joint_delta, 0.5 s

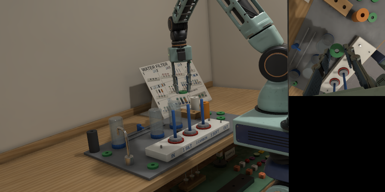R joints -18 29 -39 101 21 57 12, 506 -99 1055, 1 0 -100, -65 -76 0, 38. Torso joints 418. Base. Camera -394 953 1353, 72 -66 -22, -69 -72 -11

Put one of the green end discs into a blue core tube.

R309367490645413459697490 B500500500
